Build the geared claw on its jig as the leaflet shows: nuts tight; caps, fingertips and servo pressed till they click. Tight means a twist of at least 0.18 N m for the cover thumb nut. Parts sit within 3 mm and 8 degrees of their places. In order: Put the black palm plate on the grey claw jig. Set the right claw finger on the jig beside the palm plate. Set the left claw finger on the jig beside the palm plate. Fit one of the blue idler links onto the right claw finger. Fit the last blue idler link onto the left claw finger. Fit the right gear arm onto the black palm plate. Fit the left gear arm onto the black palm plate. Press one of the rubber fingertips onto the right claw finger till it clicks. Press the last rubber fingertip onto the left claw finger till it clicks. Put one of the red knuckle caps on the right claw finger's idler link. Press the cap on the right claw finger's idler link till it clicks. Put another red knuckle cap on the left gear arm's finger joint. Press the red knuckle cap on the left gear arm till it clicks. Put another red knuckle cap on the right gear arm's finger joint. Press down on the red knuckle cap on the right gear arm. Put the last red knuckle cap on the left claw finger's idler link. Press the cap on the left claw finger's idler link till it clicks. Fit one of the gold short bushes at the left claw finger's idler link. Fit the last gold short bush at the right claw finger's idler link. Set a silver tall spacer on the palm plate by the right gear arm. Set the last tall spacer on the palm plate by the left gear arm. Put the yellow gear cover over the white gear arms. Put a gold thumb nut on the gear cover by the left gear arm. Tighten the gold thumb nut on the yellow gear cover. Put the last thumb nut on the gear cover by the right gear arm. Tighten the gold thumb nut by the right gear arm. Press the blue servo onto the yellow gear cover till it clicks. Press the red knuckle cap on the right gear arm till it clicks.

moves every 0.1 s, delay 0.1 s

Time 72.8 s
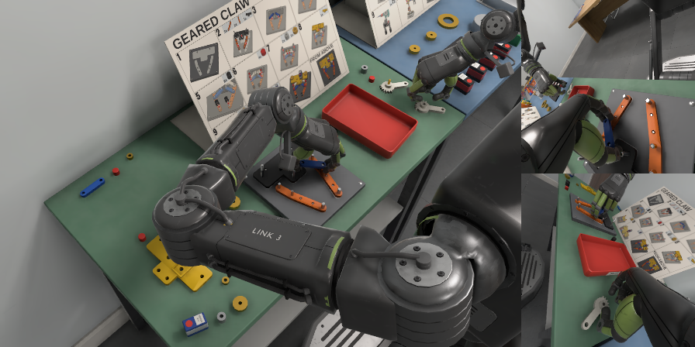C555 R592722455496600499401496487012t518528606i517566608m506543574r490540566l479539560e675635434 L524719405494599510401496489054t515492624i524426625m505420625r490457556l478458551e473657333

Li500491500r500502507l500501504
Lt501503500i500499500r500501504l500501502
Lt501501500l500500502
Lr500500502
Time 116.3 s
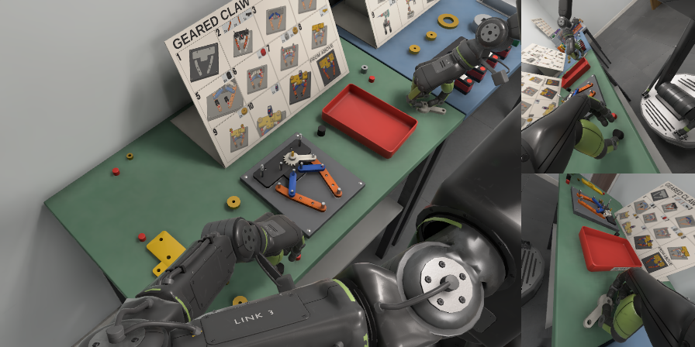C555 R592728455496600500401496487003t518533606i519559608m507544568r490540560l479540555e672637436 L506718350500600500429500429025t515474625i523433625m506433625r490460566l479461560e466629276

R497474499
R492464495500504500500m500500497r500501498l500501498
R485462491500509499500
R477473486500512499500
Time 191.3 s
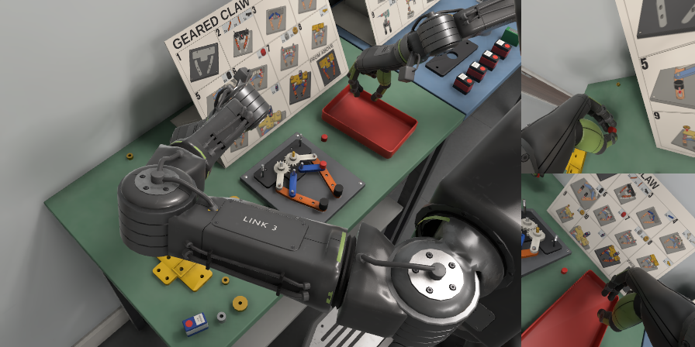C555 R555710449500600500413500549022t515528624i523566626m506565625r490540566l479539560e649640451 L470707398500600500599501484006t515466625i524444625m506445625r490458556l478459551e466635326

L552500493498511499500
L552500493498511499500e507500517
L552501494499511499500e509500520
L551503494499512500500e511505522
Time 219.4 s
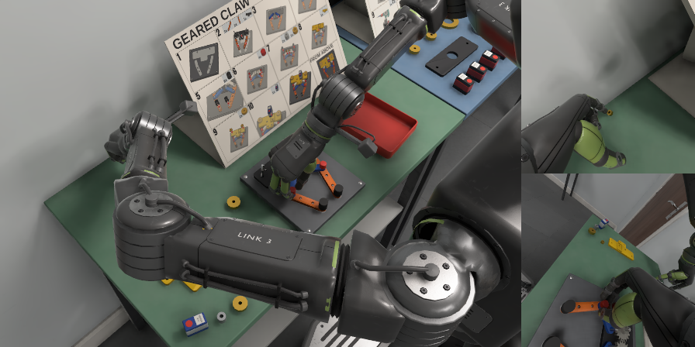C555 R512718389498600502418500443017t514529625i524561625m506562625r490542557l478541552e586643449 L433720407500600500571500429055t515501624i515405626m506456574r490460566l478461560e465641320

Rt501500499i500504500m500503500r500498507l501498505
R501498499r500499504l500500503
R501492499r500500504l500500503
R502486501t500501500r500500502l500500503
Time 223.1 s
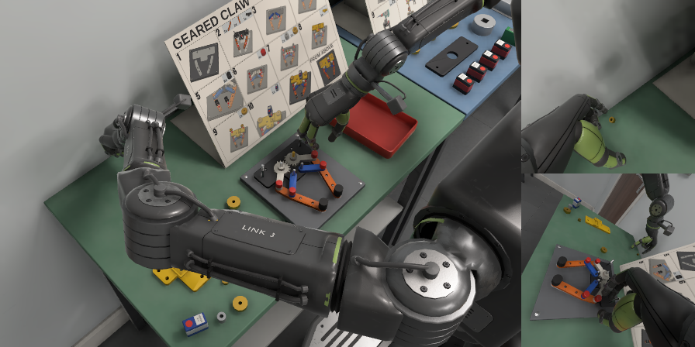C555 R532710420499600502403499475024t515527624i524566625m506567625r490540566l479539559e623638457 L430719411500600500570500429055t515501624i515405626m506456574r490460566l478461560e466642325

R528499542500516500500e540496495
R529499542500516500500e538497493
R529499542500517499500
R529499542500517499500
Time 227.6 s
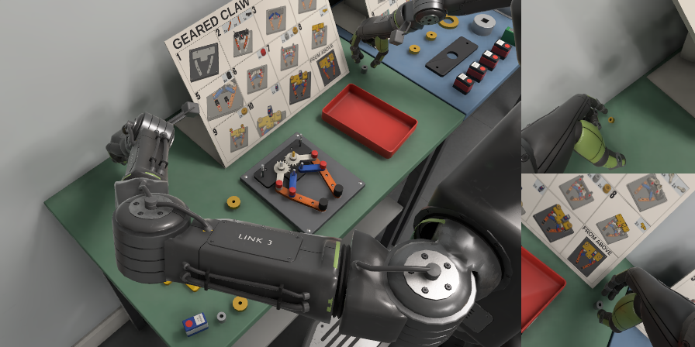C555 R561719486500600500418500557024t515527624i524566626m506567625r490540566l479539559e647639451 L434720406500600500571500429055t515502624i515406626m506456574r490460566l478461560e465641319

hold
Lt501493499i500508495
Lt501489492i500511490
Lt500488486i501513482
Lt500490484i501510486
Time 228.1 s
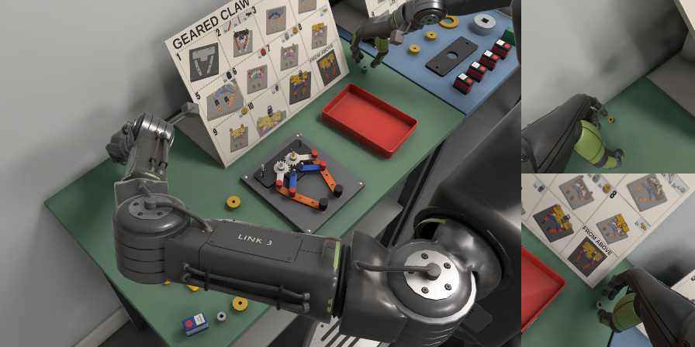C555 R561719486500600500418500557024t515527624i524566626m506567625r490540566l479539559e647639451 L434720406500600500571500429040t516492620i515417618m506456574r490460566l478461560e465641319

Lt501489489i501510493
Lt501487495i501510499
Lt501490498i500505500
Lt501492500i501505500
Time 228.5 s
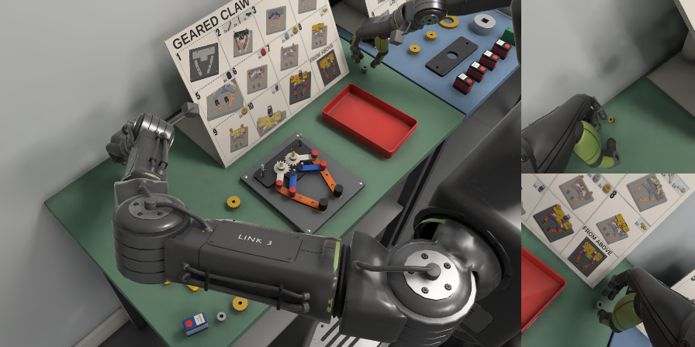C555 R561719486500600500418500557024t515527624i524566626m506567625r490540566l479539559e647639451 L434720406500600500571500429018t516476607i517431608m506456574r490460566l478461560e465641319

Lt500503499i501503499l501500499
Lt500496498i502510496m500500498r500499498l501500498
Lt501500500i500502500m501500500r500499500l501500500
Lm500500501r500500501l500500501
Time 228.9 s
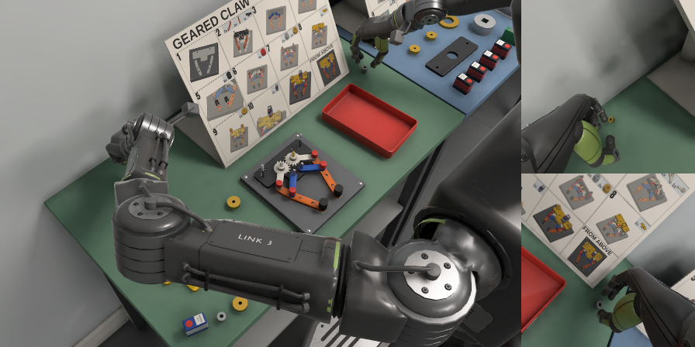C555 R561719486500600500418500557024t515527624i524566626m506567625r490540566l479539559e647639451 L434720406500600500571500429011t517473606i518438606m506456573r490459565l479461559e465641319

Lt500499500i499500501m500500501r500500501l500500501
Lt500491496i501509496m500500498r500500498l500500498
Lt500498500i500499500m499500500r500500499l500500499
Lt500501501m500500501l500500501
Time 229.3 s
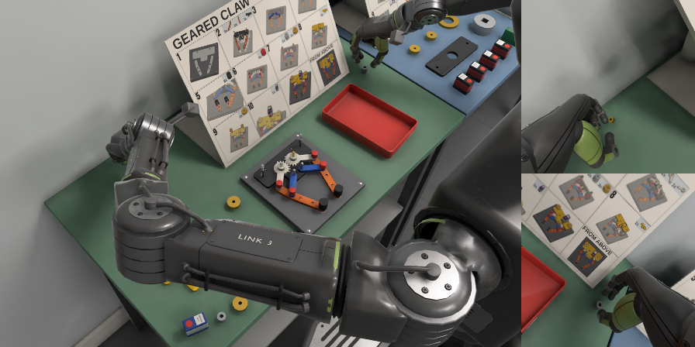C555 R561719486500600500418500557024t515527624i524566626m506567625r490540566l479539559e647639451 L434720406500600500571500429005t517469604i518440605m506457573r490460565l479461559e465641319

Lr500500501l500500501
hold
hold
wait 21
L497499501500503500500
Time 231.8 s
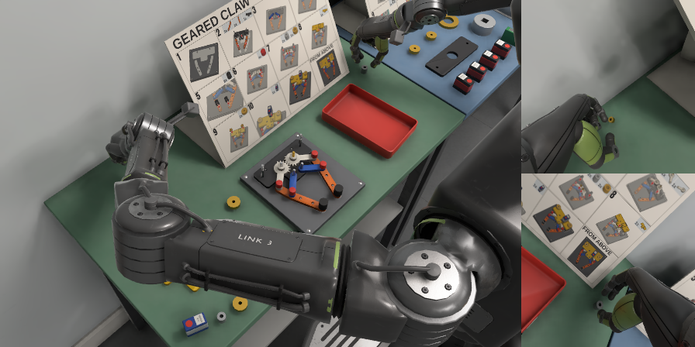C555 R561719486500600500418500557024t515527624i524566626m506567625r490540566l479539559e647639451 L434720406500600500571500429011t517472606i518435607m506457575r490460566l479461560e465641319

L493500506500510500500
L490502509500516499500
L488504510500519500500
L489506509501518501500
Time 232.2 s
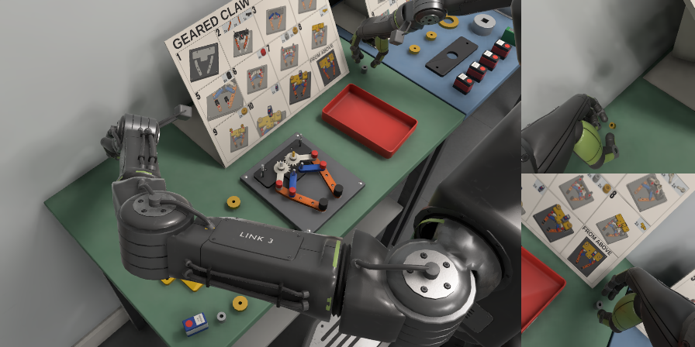C555 R561719486500600500418500557024t515527624i524566626m506567625r490540566l479539559e647639451 L430721410500600499554499416011t517472606i518435607m506457575r490460566l479461560e466644323

L493508505501513501500
L497508502500508500500
L499504499
hold
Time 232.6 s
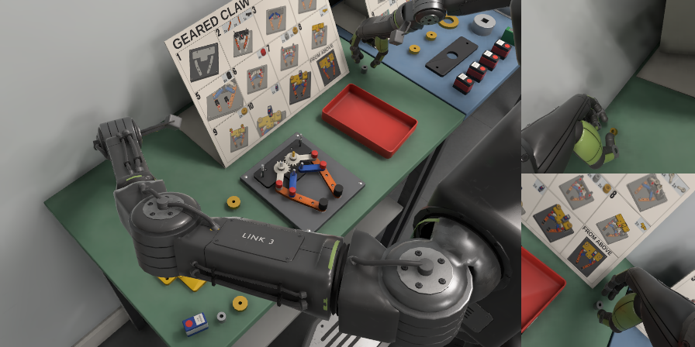C555 R561719486500600500418500557024t515527624i524566626m506567625r490540566l479539559e647639451 L427724412501600499542499409011t517472606i518435607m506457575r490460566l479461560e468650325

hold
L499504498501500501500
L498509497
L499511497
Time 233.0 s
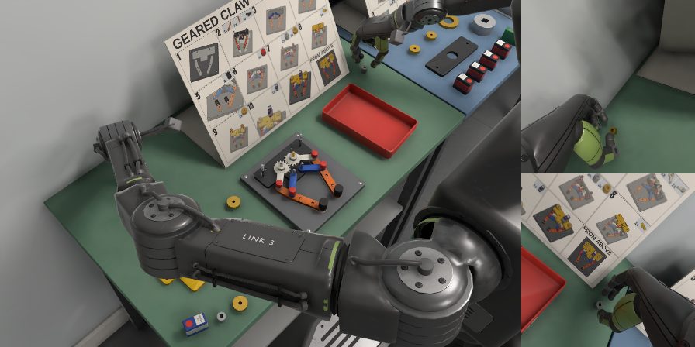C555 R561719486500600500418500557024t515527624i524566626m506567625r490540566l479539559e647639451 L427726411500600500542500409011t517472606i518435607m506457575r490460566l479461560e468651325

L501510498
L501508499
L500505499
hold
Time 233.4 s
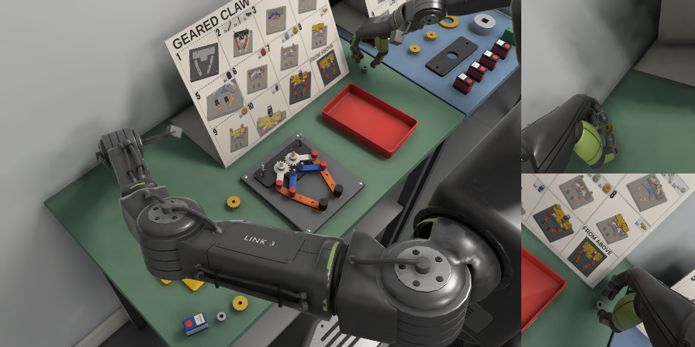C555 R561719486500600500418500557024t515527624i524566626m506567625r490540566l479539559e647639451 L427730411500600500542500409011t517472606i518435607m506457575r490460566l479461560e469654326

L501502498
Li499499501
hold
Lt500495501i500503502
Li500504501
Lt500496500
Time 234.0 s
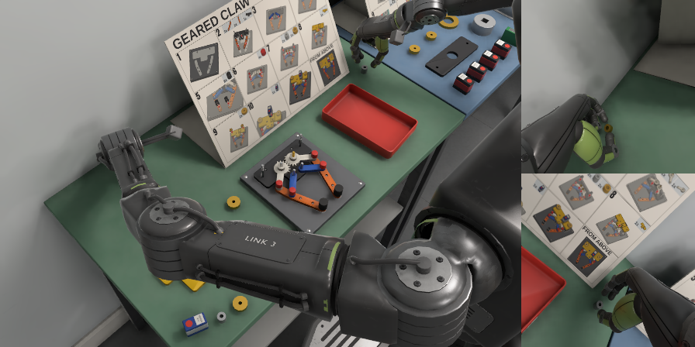C555 R561719486500600500418500557024t515527624i524566626m506567625r490540566l479539559e647639451 L427730412499600501542501409007t517468607i518437608m506457575r490460566l479461560e469654326

Lt500498500i500505500
hold
Lt500498500i500504501
Lt500501500i500500501
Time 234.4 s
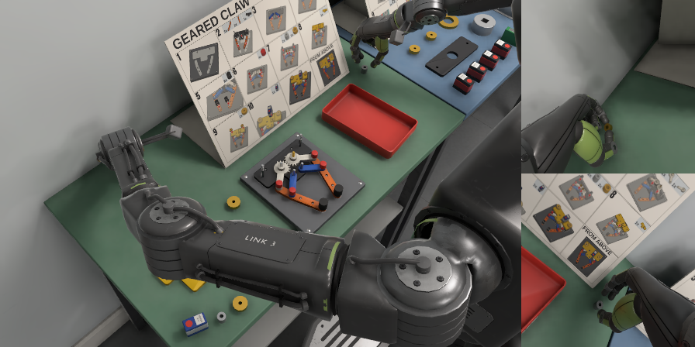C555 R561719486500600500418500557024t515527624i524566626m506567625r490540566l479539559e647639451 L427730412499600501542501409003t517467607i518440607m506457575r490460566l479461560e469654326

Lt501500499i501502499m500500499r500500499l500500499
Lt501497498i501504498m500500497r500500497l500500497
Ll501500497
Lt500496498i500504499m500500497r500500497
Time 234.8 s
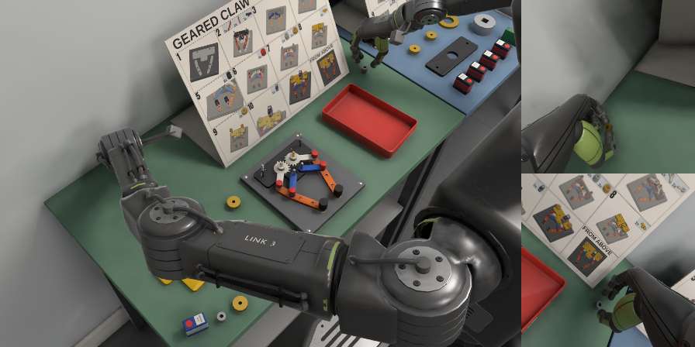C555 R561719486500600500418500557024t515527624i524566626m506567625r490540566l479539559e647639451 L427730412499600501542501409002t518466606i519442607m507457573r490460564l479461558e469654326

Lm500500497r500500497l501499497
Lm500500497
Lm500500497r500500497l500500498
Lm500500497r500500497l500500498
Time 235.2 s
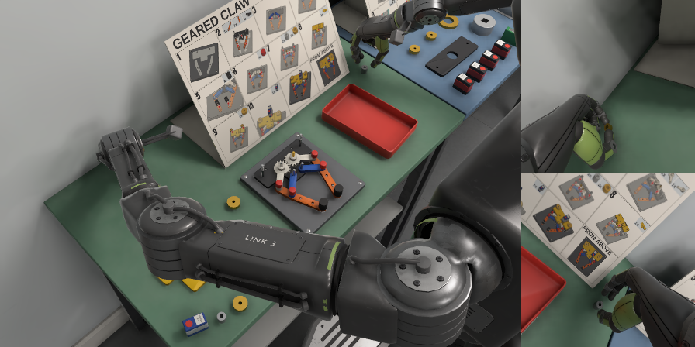C555 R561719486500600500418500557024t515527624i524566626m506567625r490540566l479539559e647639451 L427730412499600501542501409002t518466605i518442607m507456568r490460560l479460554e469654326

L501500497
L501490497m500500497r500499498l500499498e498491497
L501477496e494482494
L504462495e491473486
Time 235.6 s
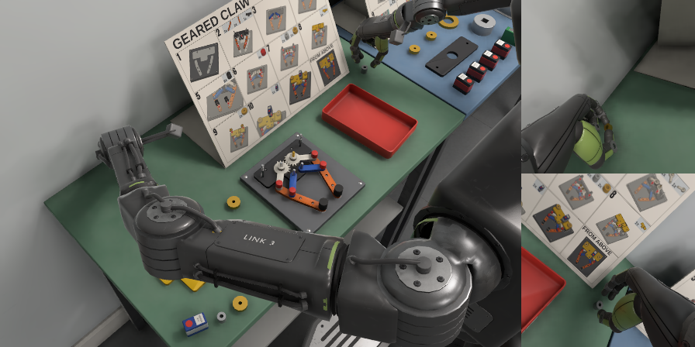C555 R561719486500600500418500557024t515527624i524566626m506567625r490540566l479539559e647639451 L427727411499600500542500409002t517466605i518442607m507456565r491459558l479460552e468653326

L509456491i501505498m500499498r499499499l500499499e490469479
L517462481e489469472
L526473472
L532486467501500499500r500499499
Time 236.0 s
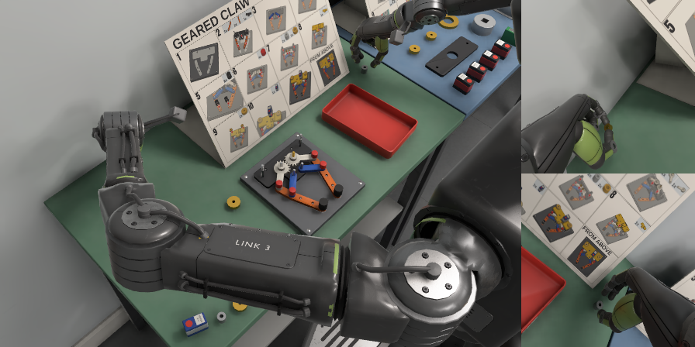C555 R561720486500600500418500557024t515527624i524566626m506567625r490540566l479539559e647639451 L434710404499600500542501409002t517466606i519442607m507455563r490458557l478459551e463637311

L534494464
L536499463
L537500465e500498466
L540500470e502499472
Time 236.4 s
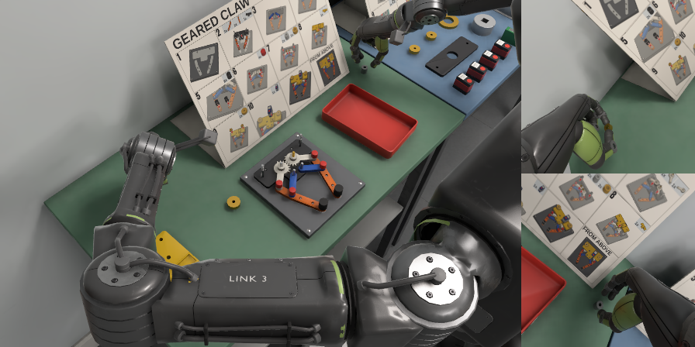C555 R561719486500600500418500557024t515527624i524566626m506567625r490540566l479539559e647639451 L447709390499600502542502409002t517466606i519442607m507455563r490458556l478459551e462634297

L544500477e501503479
L547500487e501505491
L548498497e498503505
L549500506
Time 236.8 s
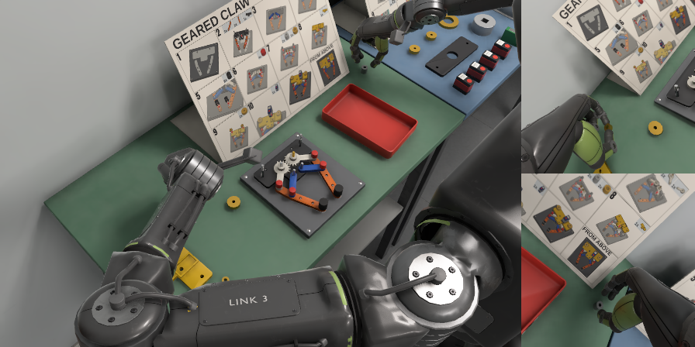C555 R561719485500600500418500557024t515527624i524566626m506567625r490540566l479539559e647639451 L470709383499600502542502409002t517466606i519442607m507455563r490458556l478459551e463636289

L548499515
L546500518500500500500
L546500518e501508540
L546499518e504506544
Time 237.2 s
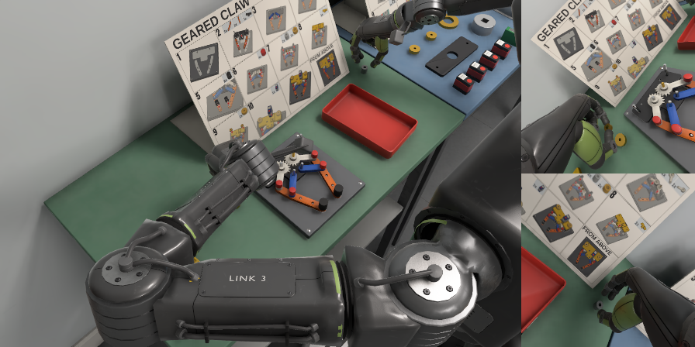C555 R561719486500600500418500557024t515527624i524566626m506567625r490540566l479539559e647639452 L488709390499600502543502410002t517466606i519442607m507455563r490458556l478459551e462639300

L545499518501500500500e507507545
L543503518e510512544
L540508516e513515542
L528514510e510515528
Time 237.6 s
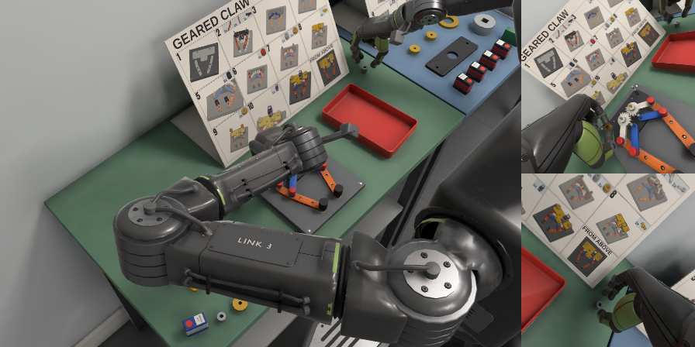C555 R561720486500600500418500557024t515527624i524566626m506567625r490540566l479539559e647639452 L509711399499600503543503410002t517466606i519442607m507455563r490458556l478459551e466644324

L514517504e507515514
L505511500e503509505
Le501501502
L500499499t501497499r500499500
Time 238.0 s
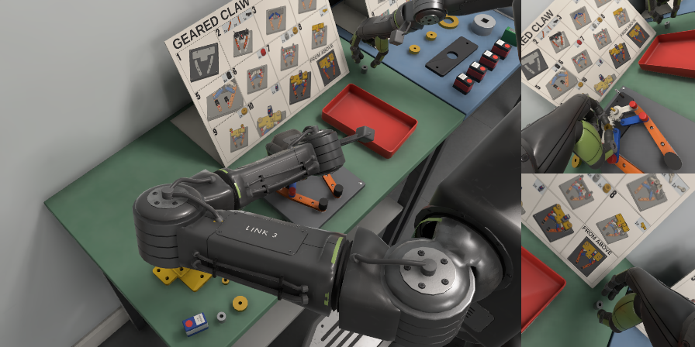C555 R561719486500600500418500557024t515527624i524566626m506567625r490540566l479539559e647639452 L513716401499600503543503410002t517466606i519442607m507455563r490458556l478459551e468648327

hold
L500500499
L499502499501500501500
L498503499
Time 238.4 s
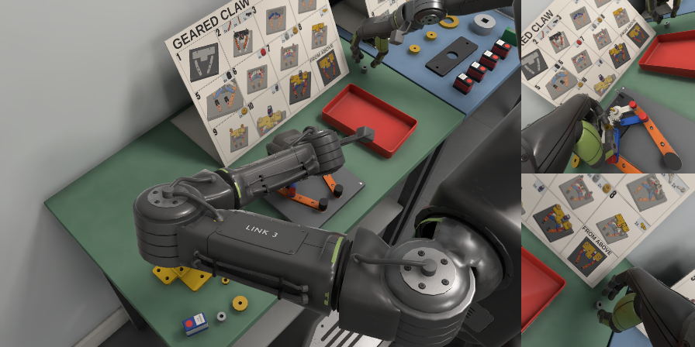C555 R561719486500600500418500557024t515527624i524566626m506567625r490540566l479539559e647639452 L513716401498600503543504410002t518466606i519442607m507455563r490457556l478459551e468648328

L498503499
L499503499501500500500
L500503499
L500502499
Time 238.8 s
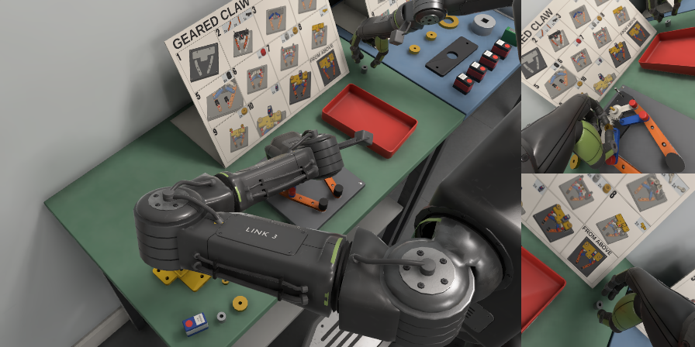C555 R561719486500600500418500557024t515527624i524566626m506567625r490540566l479539559e647639452 L512718401498600504543505410002t518466606i519442607m507455563r490457556l478459551e468650327

L500502499
L501503498
hold
L500500499
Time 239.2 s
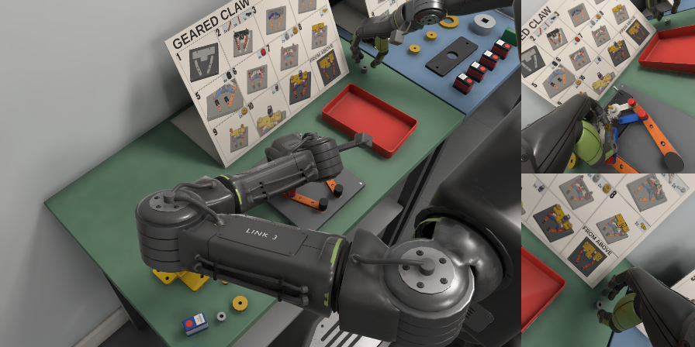C555 R561719486500600500418500557024t515527624i524566626m506567625r490540566l479539559e647639452 L513719401498600504543505410002t518466606i519442607m507455563r490457556l478459551e468650327

hold
hold
L500504498
L500507498500500501500
L500505499
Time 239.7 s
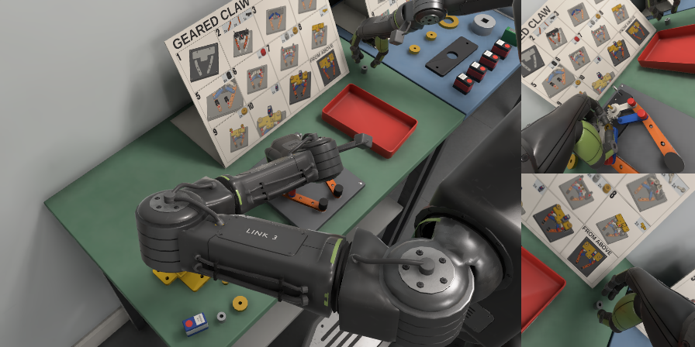C555 R561719486500600500418500557024t515527624i524566626m506567625r490540566l479539559e647639452 L512721401498600504543504410002t518466606i519442607m507455563r490457556l478459551e469652327

L500501499
hold
hold
L500499499t500498500i501503499
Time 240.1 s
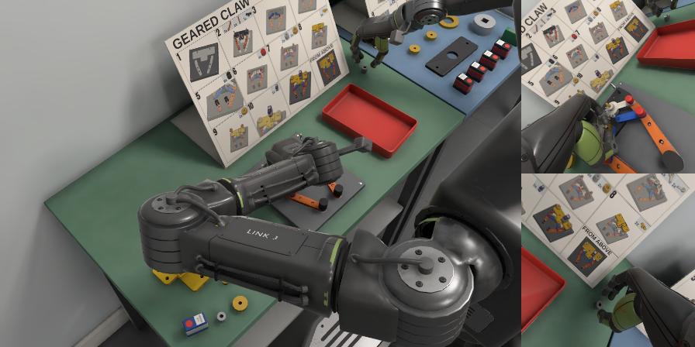C555 R561719486500600500418500557024t515527624i524566626m506567625r490540566l479539559e647639452 L512722401497600504543505410002t518466606i519442607m507455563r490457556l478459551e469652327

Lt501500500i500501500
Lt500502500i500498500
Lt500504500i499496500
Lt499506500i499493500m500501503r500501502l500501501
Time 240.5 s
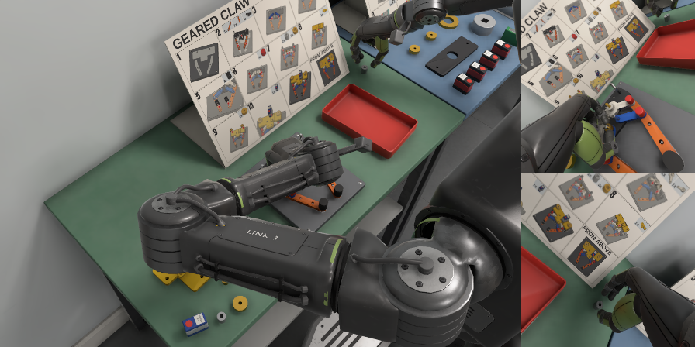C555 R561719486500600500418500557024t515527624i524566626m506567625r490540566l479539559e647639452 L512722401497600504543505410005t518468606i518440608m507455563r490457556l478459551e469652327

Li499494500m500500506r500500504l501503503
Lt499501500m500501507r500501504l500502505
Lm500500506
L500493498m500500505r500503504l500500502
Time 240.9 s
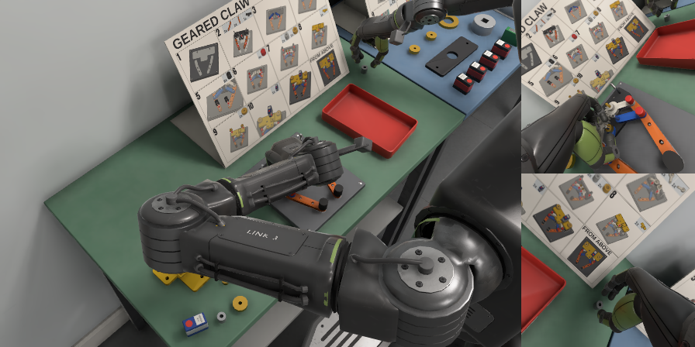C555 R561719486500600500418500557024t515527624i524566626m506567625r490540566l479539559e647639452 L512722401497600504543505410012t517472606i518434608m507456570r490458560l478461555e469652327

L499483497r500502504l501500502
L493482488500503500500r500501505e493484488
L484491472499507499500m500500501r500500502l500500502e486482466
L477499461499510499500r500500502l500500502
